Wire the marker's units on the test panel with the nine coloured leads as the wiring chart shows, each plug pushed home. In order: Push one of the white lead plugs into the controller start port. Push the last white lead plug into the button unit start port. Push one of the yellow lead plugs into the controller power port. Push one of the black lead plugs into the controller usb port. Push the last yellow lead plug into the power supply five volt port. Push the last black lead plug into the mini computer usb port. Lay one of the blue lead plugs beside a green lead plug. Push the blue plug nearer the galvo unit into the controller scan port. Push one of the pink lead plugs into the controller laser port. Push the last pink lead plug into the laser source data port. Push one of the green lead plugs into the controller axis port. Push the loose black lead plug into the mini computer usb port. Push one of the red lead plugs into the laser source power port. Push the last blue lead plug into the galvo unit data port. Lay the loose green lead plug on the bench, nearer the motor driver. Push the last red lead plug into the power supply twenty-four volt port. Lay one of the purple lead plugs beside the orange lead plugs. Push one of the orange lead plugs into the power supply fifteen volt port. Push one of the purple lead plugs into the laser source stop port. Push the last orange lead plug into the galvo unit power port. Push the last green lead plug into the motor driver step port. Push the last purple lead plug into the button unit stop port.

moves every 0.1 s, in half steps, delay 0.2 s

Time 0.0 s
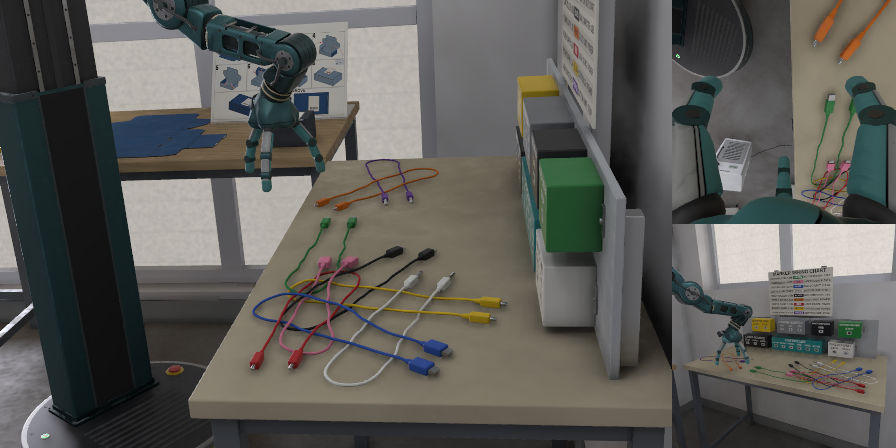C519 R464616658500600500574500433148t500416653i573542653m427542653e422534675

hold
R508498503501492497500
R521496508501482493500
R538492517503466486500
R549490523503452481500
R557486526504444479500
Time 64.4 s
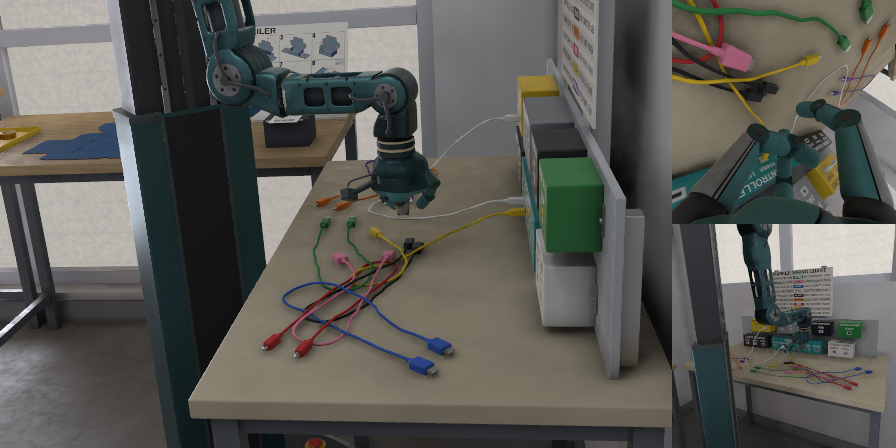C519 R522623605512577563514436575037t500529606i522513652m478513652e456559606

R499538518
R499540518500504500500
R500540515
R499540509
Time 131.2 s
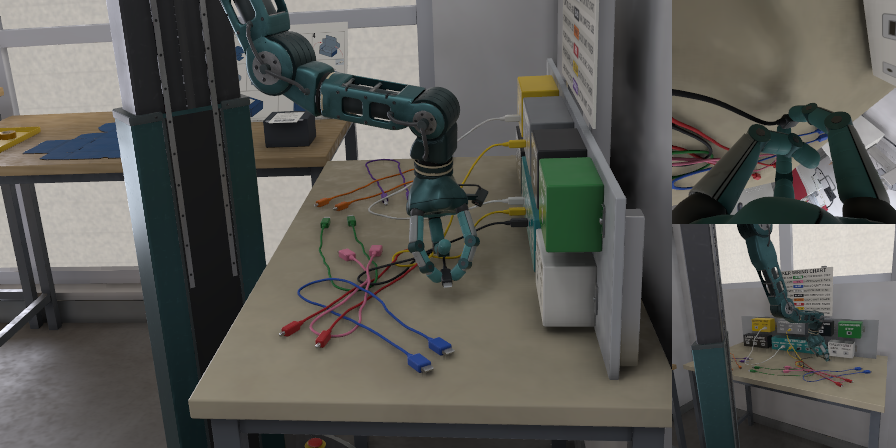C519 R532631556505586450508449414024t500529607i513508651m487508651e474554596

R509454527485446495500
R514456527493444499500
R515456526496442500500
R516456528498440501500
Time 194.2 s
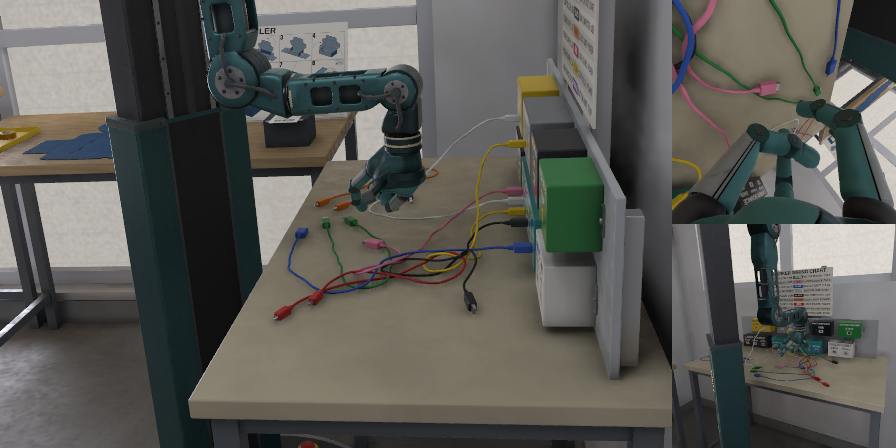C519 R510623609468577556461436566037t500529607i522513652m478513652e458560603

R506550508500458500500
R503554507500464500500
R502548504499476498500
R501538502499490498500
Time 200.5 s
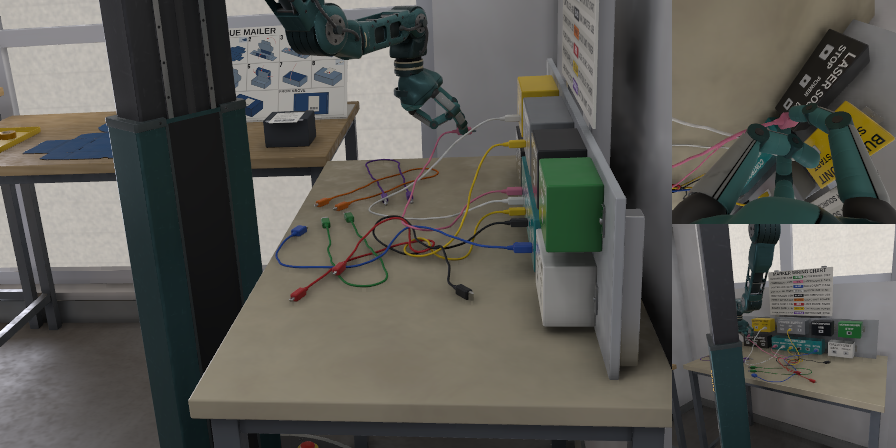C519 R555611688564577495577436495027t500529607i514508650m483510652e488550641

R500544500e500542500
R500538500e500542500
R500542500e500542500
R500540500e500542500
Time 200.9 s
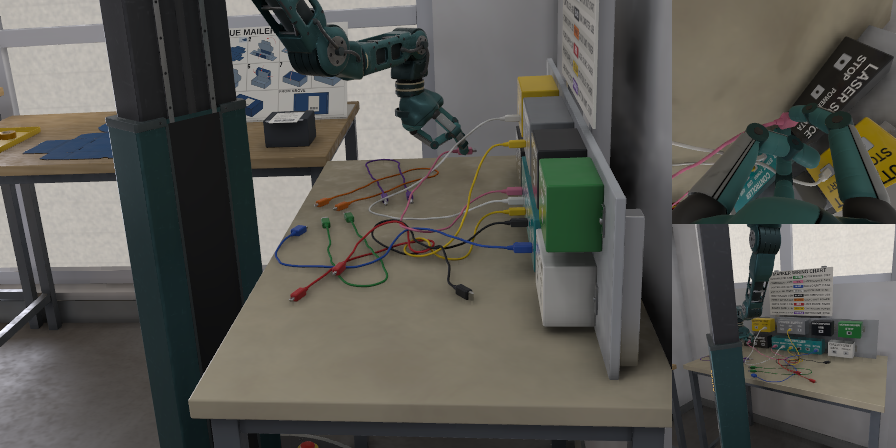C519 R555621688564577495577436495027t500529607i514508650m483510652e488558641

R500528500e499544498
R500512500
hold
hold
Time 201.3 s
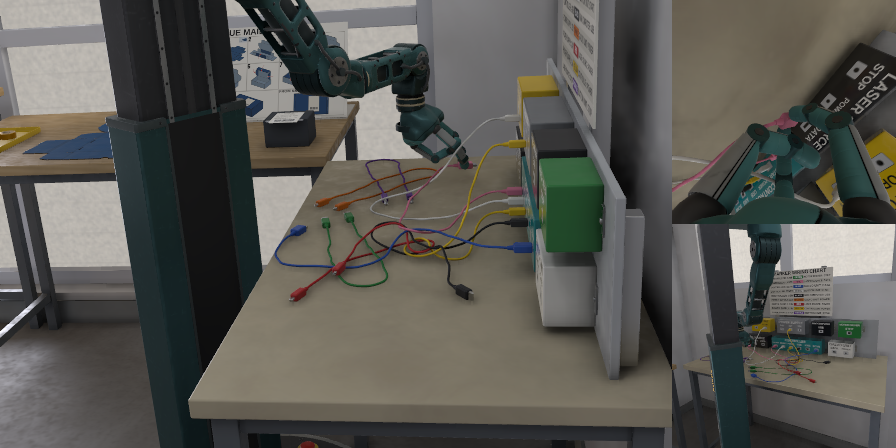C519 R555627688564577495577436495027t500529607i514508650m483510652e488567641

hold
hold
R518504492500504500500
R540508483500508500500
R563514473499512498500
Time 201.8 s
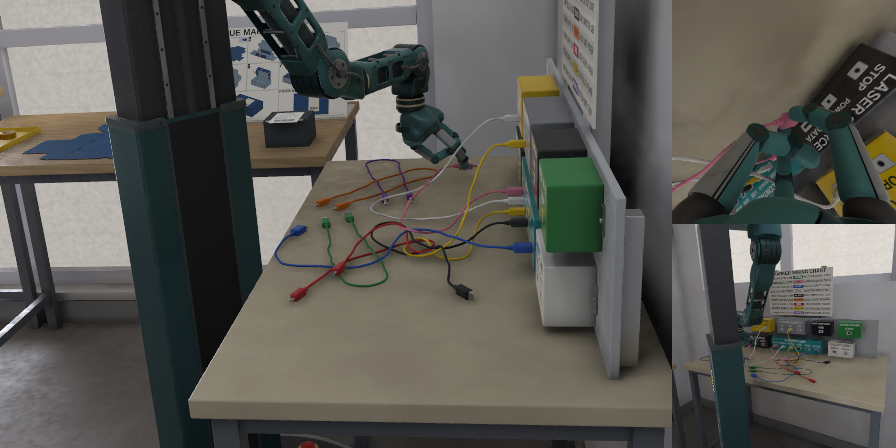C519 R555627688564577495577436495026t500529607i514508650m483510652e489566641

R571520472501512497500
R559520479501508497500
R538514488499504498500
R519508494
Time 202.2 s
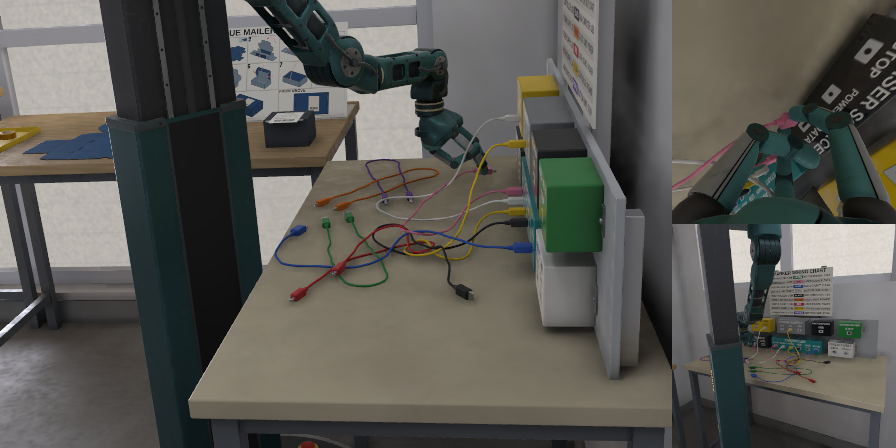C519 R568631683564576490575435488027t500530607i514508650m483510652e498559643

R507504497
R502502499
hold
hold
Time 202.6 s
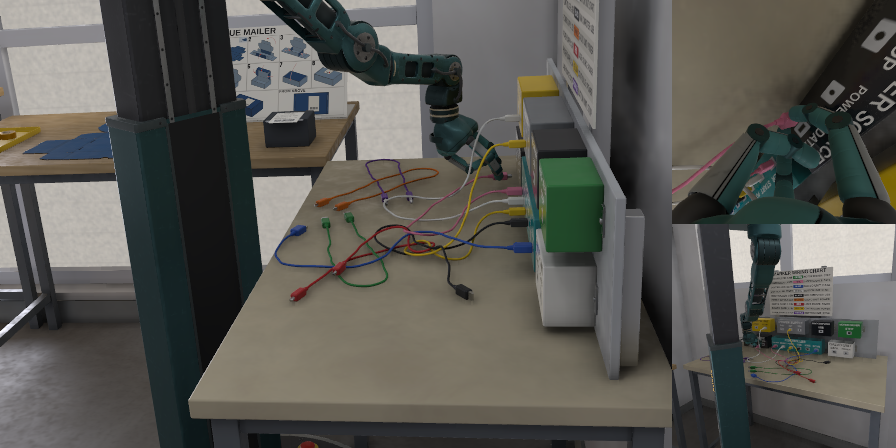C519 R572632682565576489575434488026t500529607i514508650m483510652e501556645

hold
hold
hold
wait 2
R503498497
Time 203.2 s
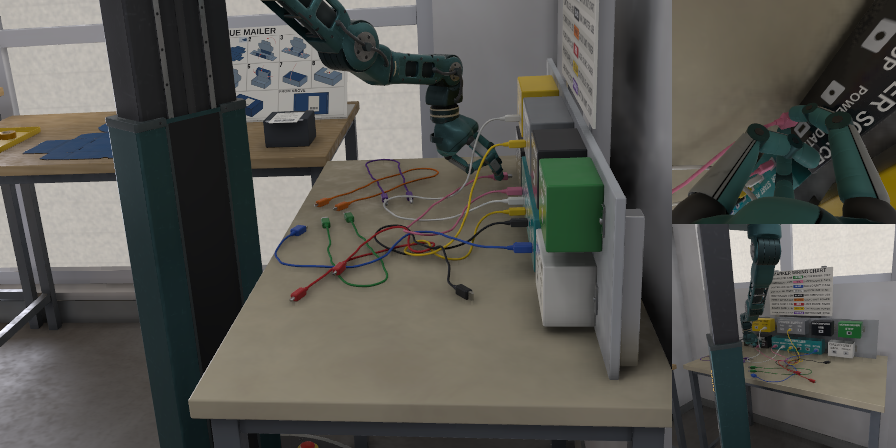C519 R572632682565576489575434488026t500529607i514508650m483510652e501556645

R503498492499500498500
R502496490
R502496490499502498500
R504496490
R504496490
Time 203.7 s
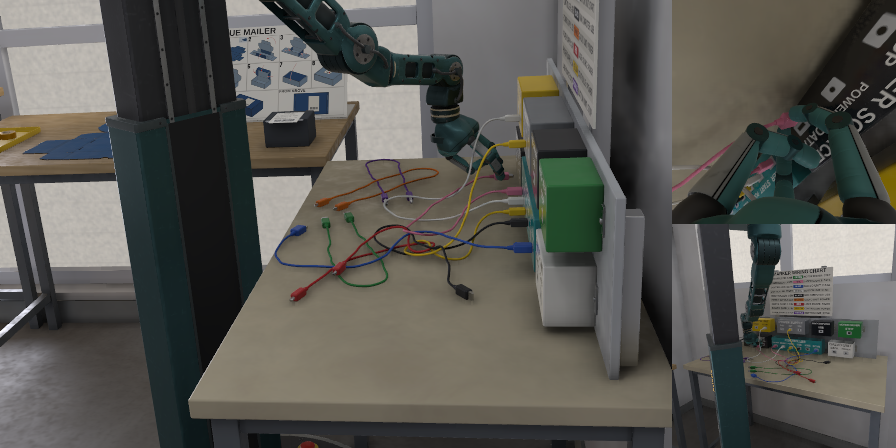C519 R573632681565575489574434488027t500530607i514508650m483510652e501557643

R503496492499500498500
R503496492
R505498491499500498500
R508500492
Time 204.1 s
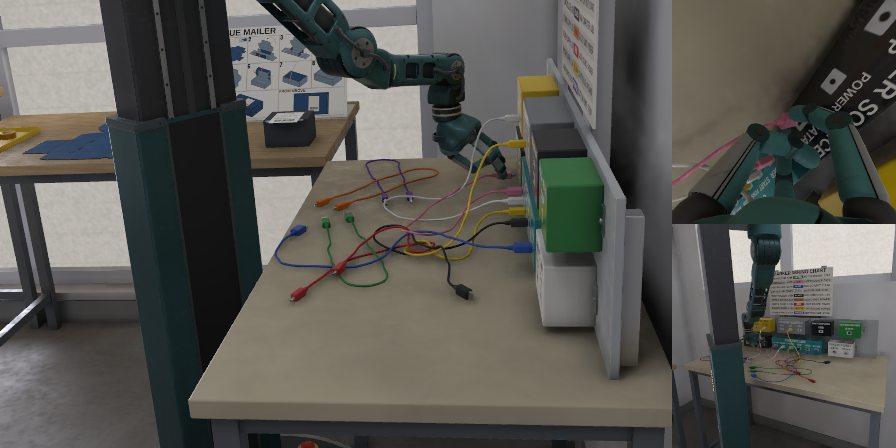C519 R574631679566574488573433488027t500529607i514508650m483510652e500558642

R509500496
R510500498
R510500498
R512498497
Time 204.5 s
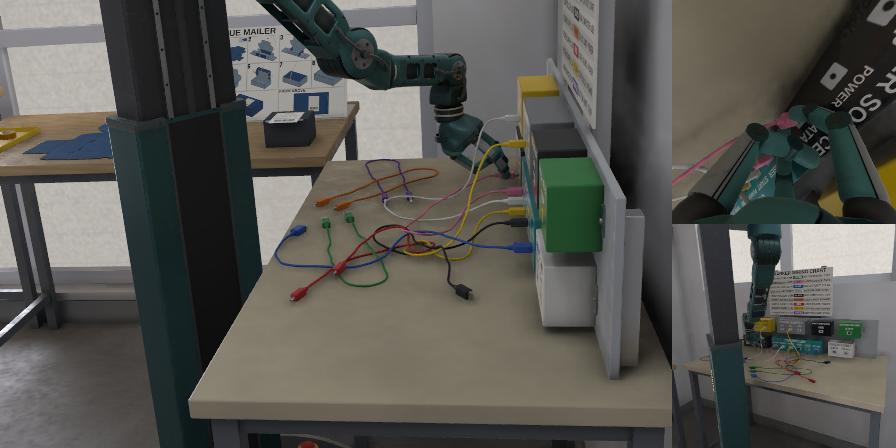C519 R575631677566574488573433488026t500529607i514508650m483510652e501558642

R514498498
R516500497
R519500498
R521500498
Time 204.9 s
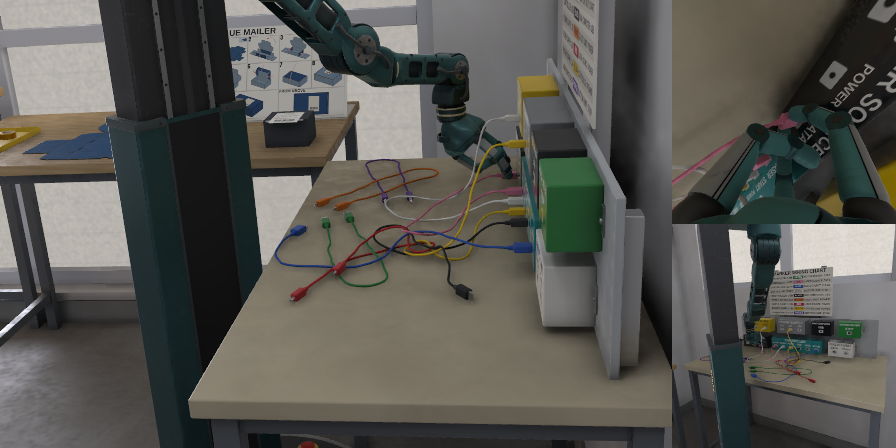C519 R576631677566574488573433488026t500530607i513508650m483510652e503556642

R523498497
R525498498
R529498496
R524500496502500499500
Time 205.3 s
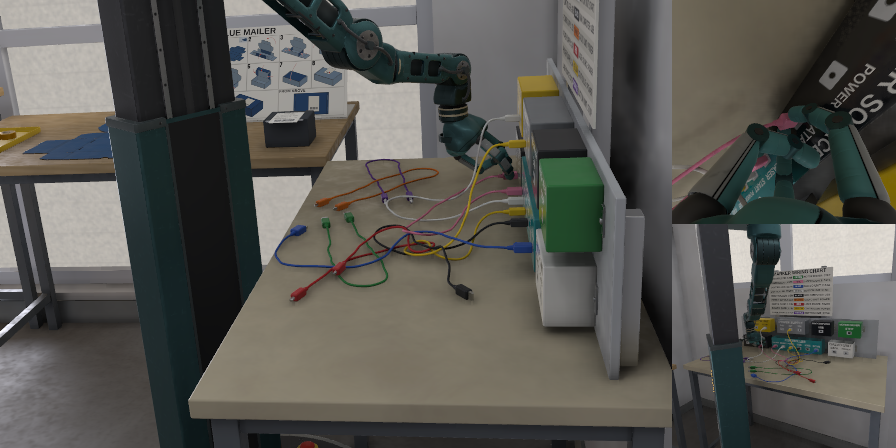C519 R577631677566574487573433488026t500529607i513507650m483510652e505554643

R504502500500500500500
R502500499
hold
R506502498502500499500
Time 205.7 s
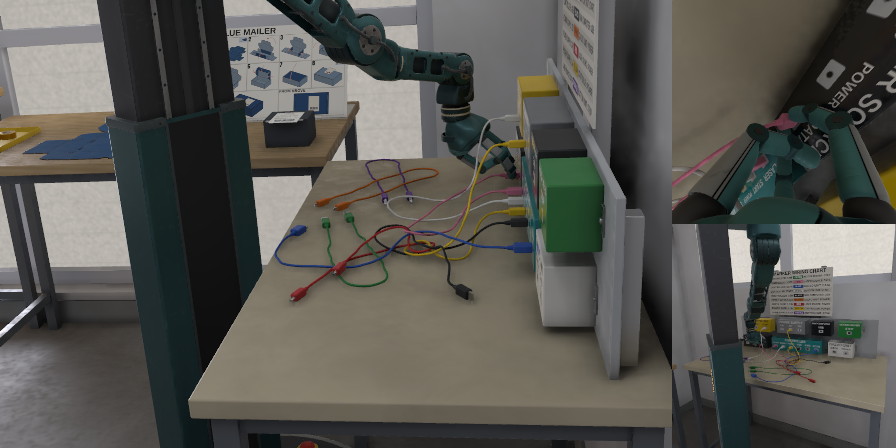C519 R577631677566574487573433488027t500530607i513508650m483510652e504554643

hold
hold
R504500498
R502500499
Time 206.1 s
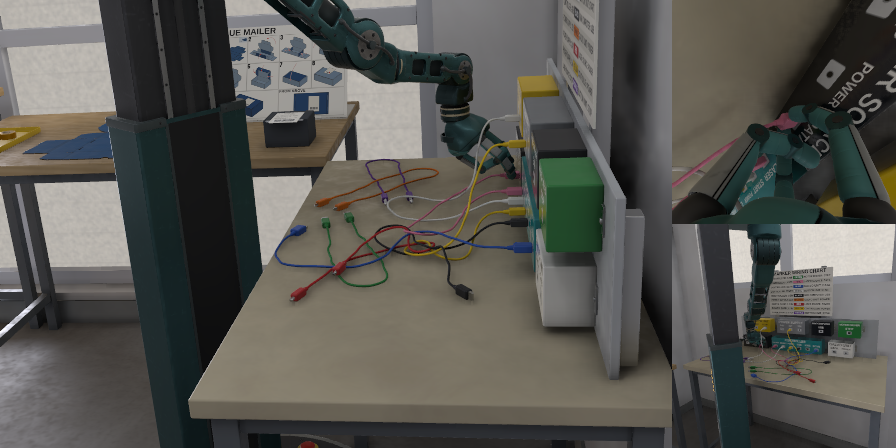C519 R578631677566574488573433488026t500529607i513508650m483510651e504555643

hold
hold
hold
R502500499i500500498m501500499
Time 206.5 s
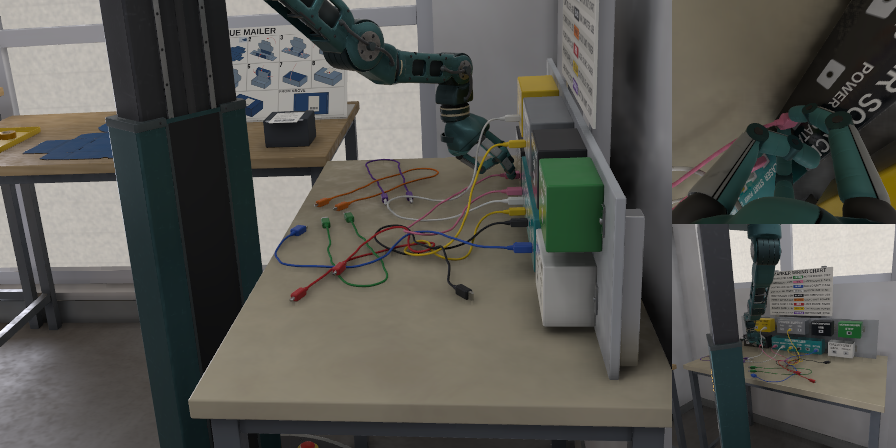C519 R577631677566574488573433488027t500530607i513508650m483510651e504555643

Ri509505498m490506499
Ri509505498
Ri509505498m490506499
Ri506504502m498501501
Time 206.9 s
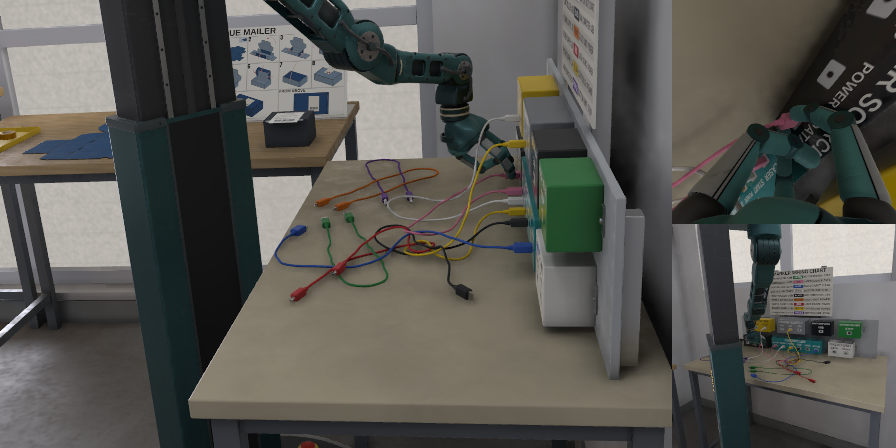C519 R578631677566574488573433488030t500529607i516509649m481511651e504555643

Ri502501504m503498502
Ri499499504m505497502
hold
hold
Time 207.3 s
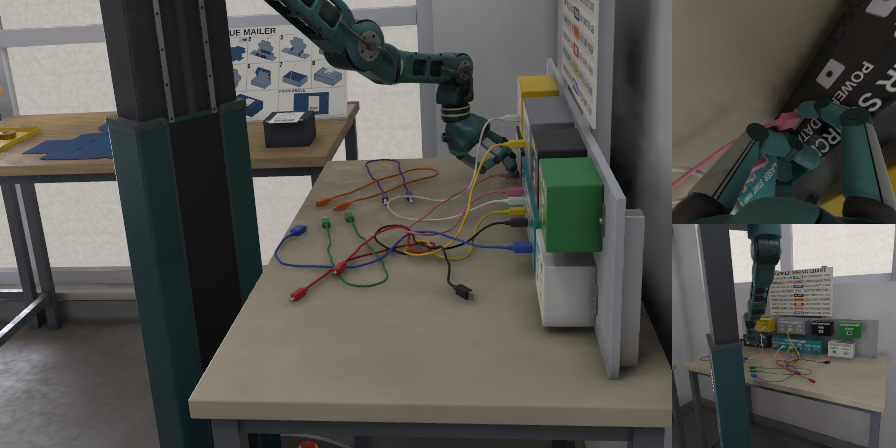C519 R578631677566574488573433487042t500529607i525514651m475515652e504555643

hold
R490490502
R475478507
R438470518
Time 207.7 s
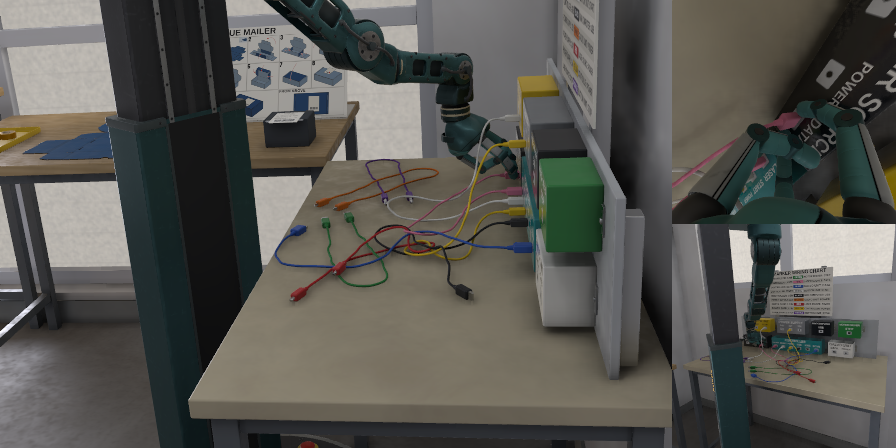C519 R578631677566574488573433487038t500530607i523513652m477513653e503556642

R406466529
R386460533499498498500
R385456531500494500500
R388460522501478502500
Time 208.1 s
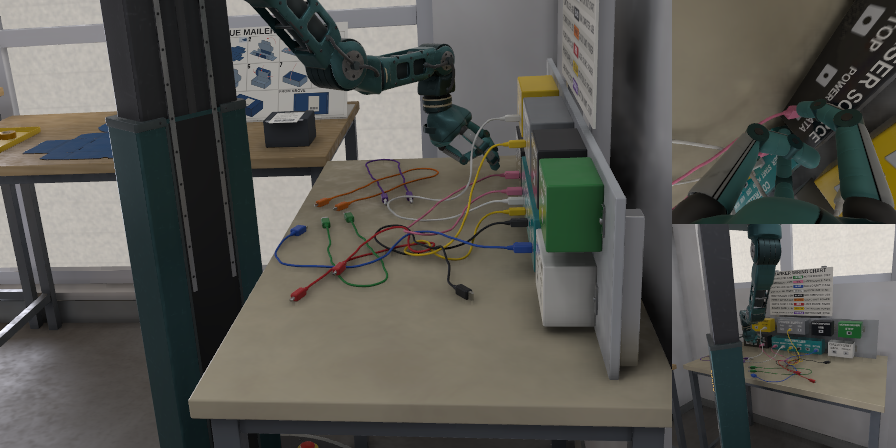C519 R563624681566574488573433488038t500529607i523513652m478513653e489567639

R397470509500458504500
R410492493500444504500
R422512481500438504500
R432522473499436503500
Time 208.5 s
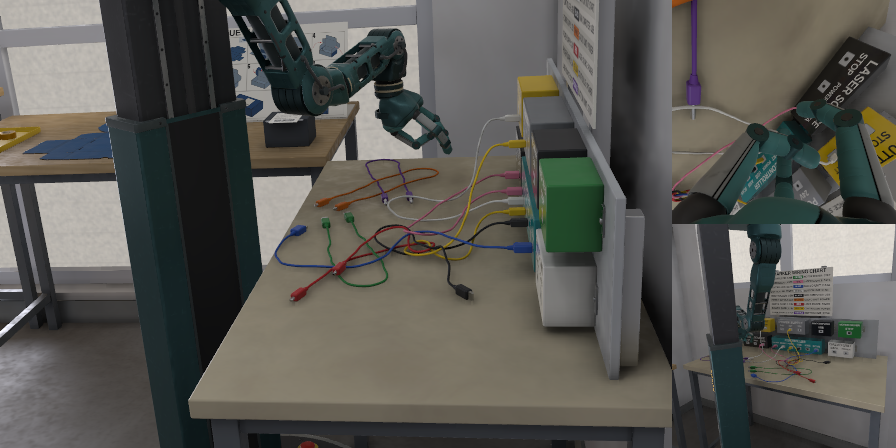C519 R540616685566575503575434503038t500530607i523513652m478513653e475575630

R438524466498436501500
R441522458498436501500
R447518451500436500500
R454512448500438500500
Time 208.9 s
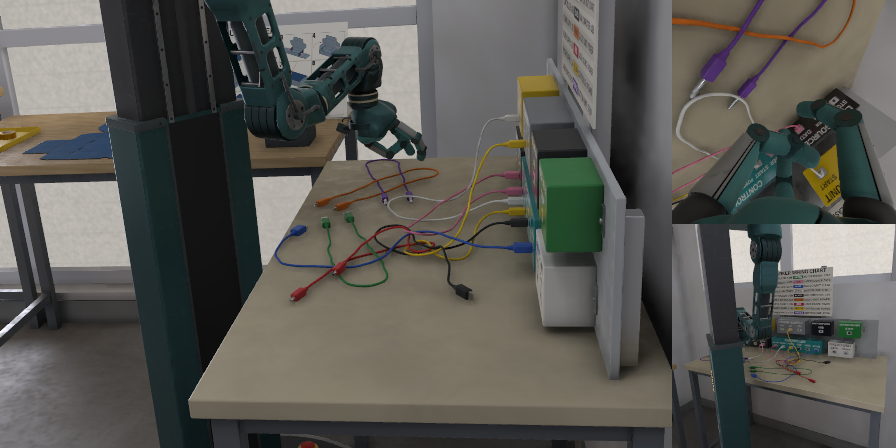C519 R526621680556576532567435537038t500529607i523513652m478513653e464581615

R458510446500440500500
R462510447499444498500
R463510448499446498500
R465508449498446501500
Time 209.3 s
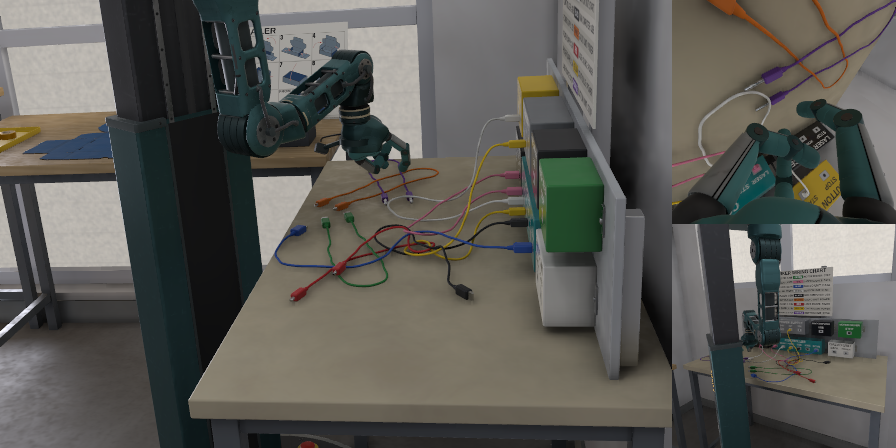C519 R516623669537576553544435562038t500530607i523513652m478513653e455582603

R465508449498446501500
R467508449499446498500
R468508451499446498500
R466508451498446501500
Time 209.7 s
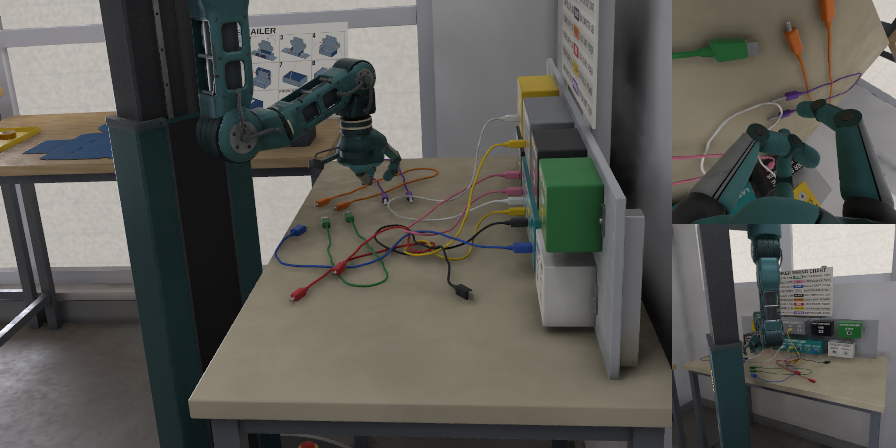C519 R508625658514576563517435574038t500529607i523513652m478513653e448582599

R467508453498448501500
R473506462500456500500
R482504473499468498500
R490502487497484499500
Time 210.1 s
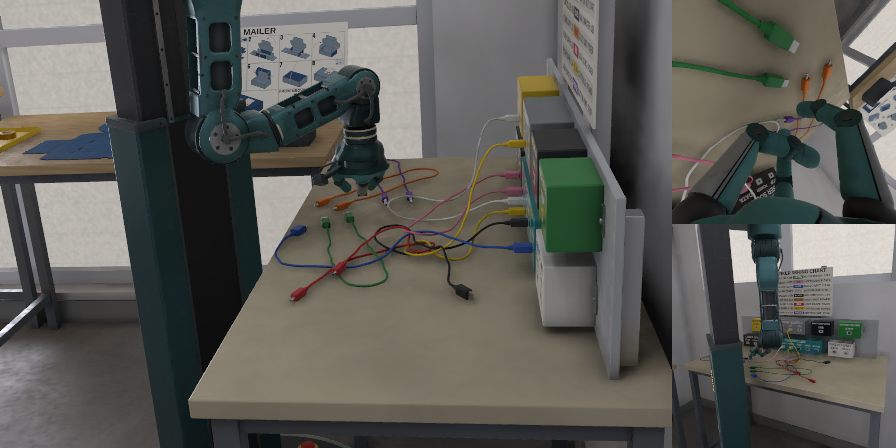C519 R501627648490576564488435575038t500529607i523513652m478513653e444581599

R496500495
R500500500500498500500
R500500500
hold
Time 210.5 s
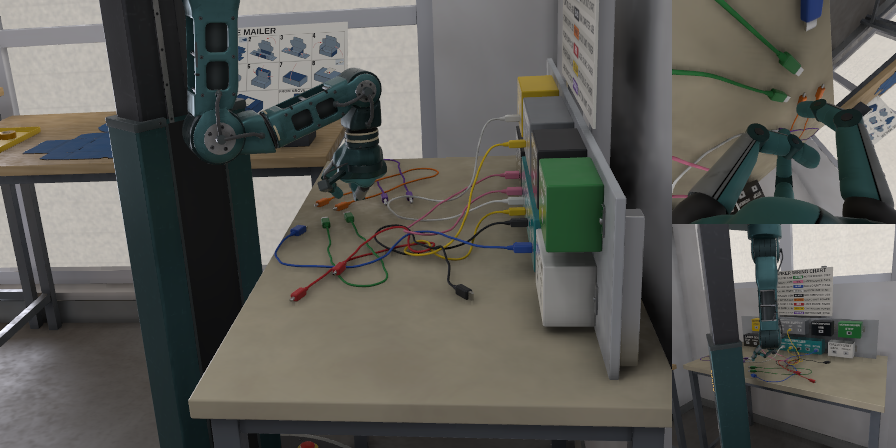C519 R499627645483577562479436574038t500530607i523513652m478513653e444581599

hold
R500492500e500492500
R500476500e500476500
R500462500e500462500
R500450500e500456500
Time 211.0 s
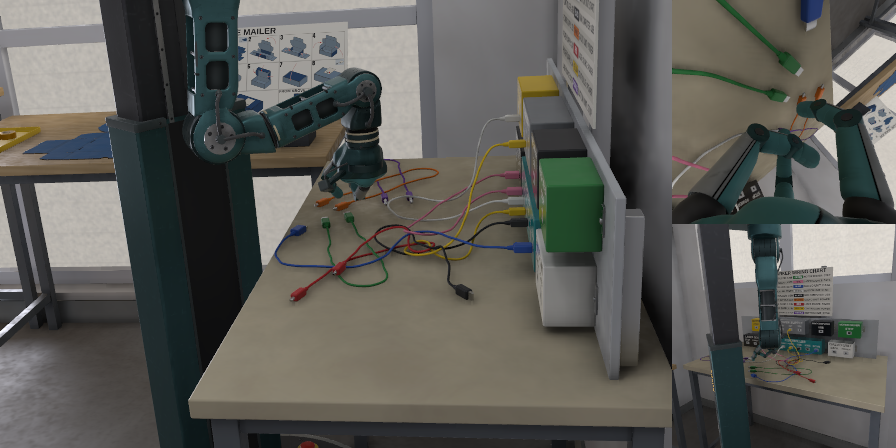C519 R499626645483577562479436574038t500529607i523513652m478513653e444579599

R500444500e503456501
R500452500e503458501
R500458500e500458500
R500460500e500458500
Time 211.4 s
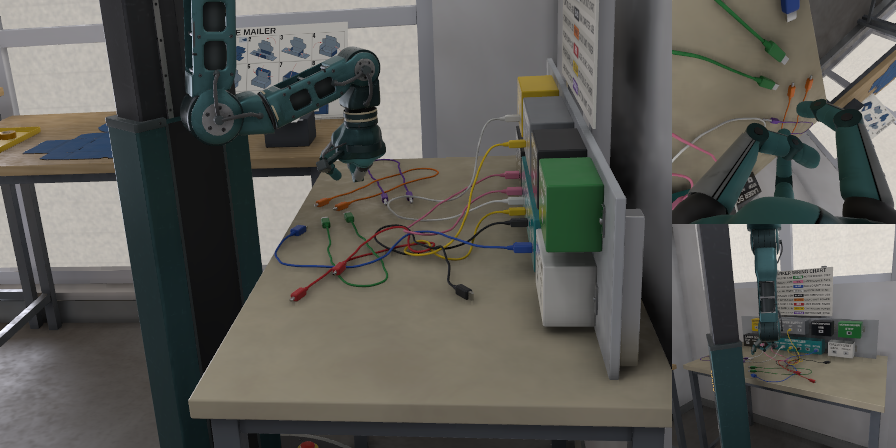C519 R499615645483577562479436574038t500530607i523513652m478513653e444570599

R500458500e500458500
R500460500e500458500
R500466500e500458500
R500478500e497464499
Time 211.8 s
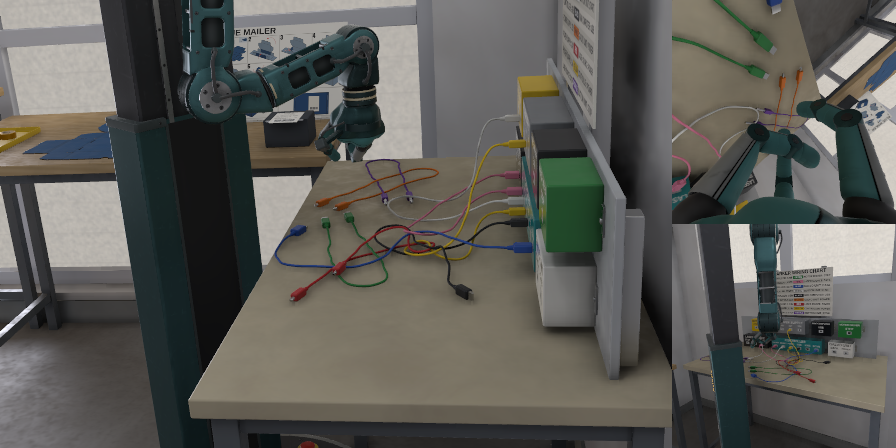C519 R499606645483577562479436574038t500529607i523513652m478513653e444561599

hold
hold
hold
hold
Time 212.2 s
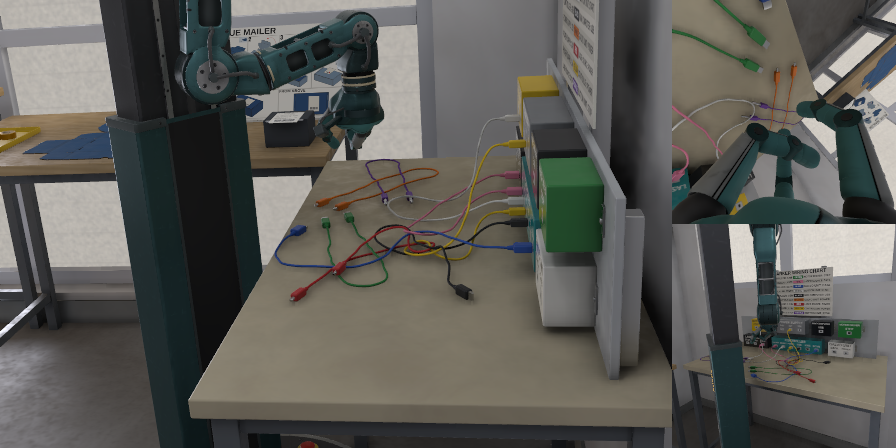C519 R499603645483577562479436574038t500529607i523513652m478513653e444557599

hold
R500516500
R498536501
R497558499
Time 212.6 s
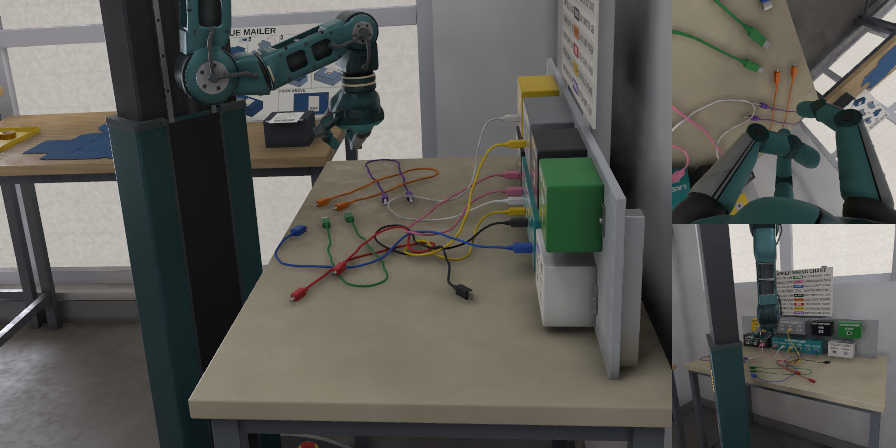C519 R499603645483577562479436574038t500530607i523513652m478513653e444557599

R497570499500498500500
R497564499
R500546500
R500528500
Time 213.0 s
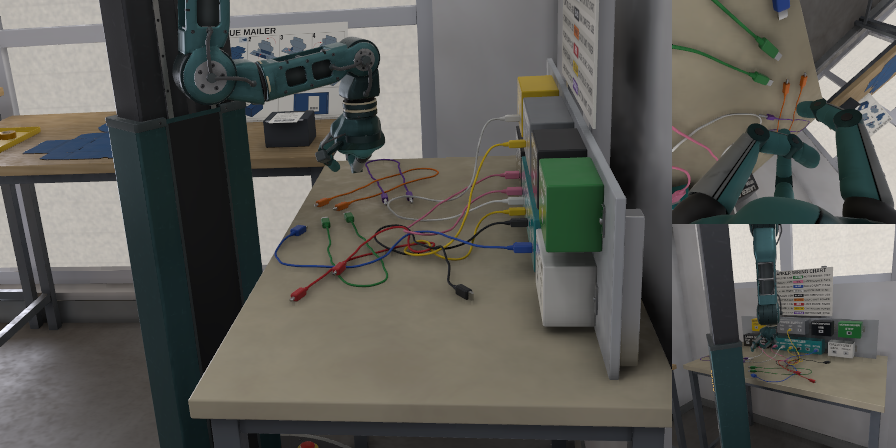C519 R498615645482576562478435573038t500529607i523513652m478513653e443557599

R500516500
hold
hold
hold
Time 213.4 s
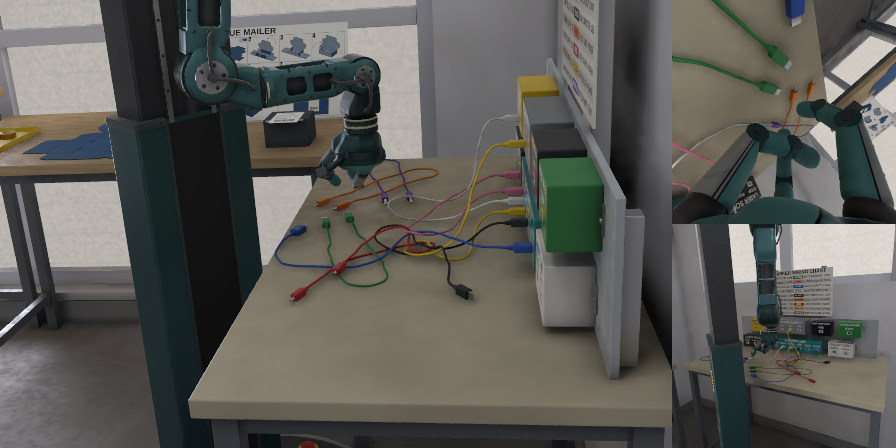C519 R498621645482576562478436573038t500530607i523513652m478513653e443557599

hold
hold
R498516501500504500500
R495536504499508503500
R494556507499512503500
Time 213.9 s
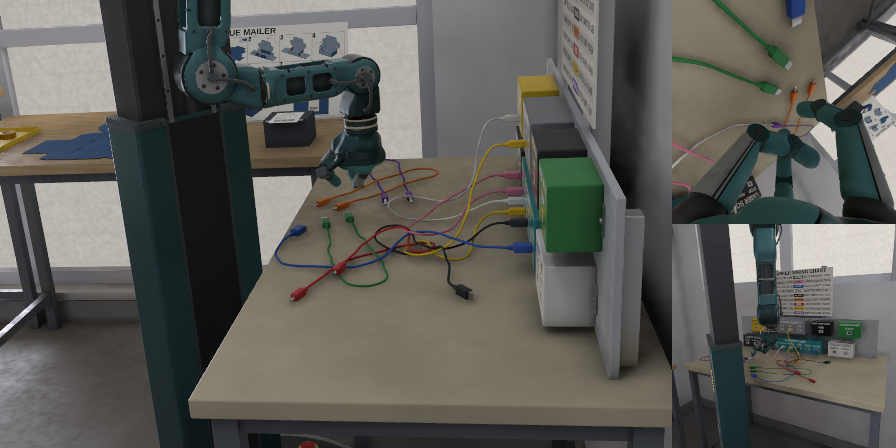C519 R498622645483577562479436574038t500530607i523513652m478513653e443557599

R495568509500514500500
R496562506500510500500
R499546503499506498500
R500528500
